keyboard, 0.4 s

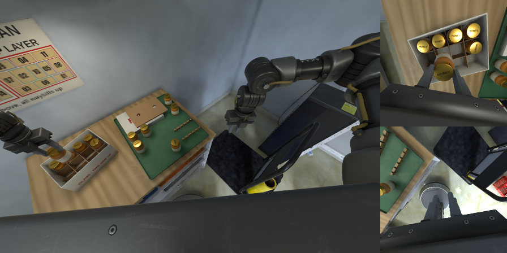R 208 506 336, 0 100 0, 100 0 8, 22. L -607 519 233, 0 100 0, 88 0 47, 45. Base. Head -5 55. Camera 728, 0 82 57, 100 0 0

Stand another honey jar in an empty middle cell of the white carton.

L> d1 f11 x11
